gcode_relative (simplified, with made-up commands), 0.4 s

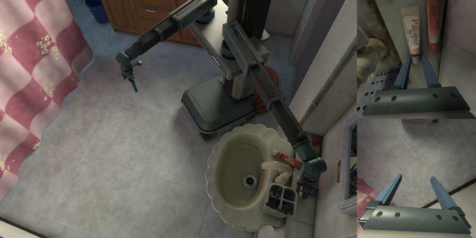R 655 15 861, 0 0 -100, 0 100 0, 80. L 180 1016 868, 9 23 -97, -65 75 12, 30. Camera 730 1075 2167, -15 -47 -87, -90 43 -8

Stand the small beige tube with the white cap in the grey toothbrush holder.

T2 G91 G1 X-0.4 Y0.9 Z-0.9 A0.0 B0.0 C0.0 S11.5
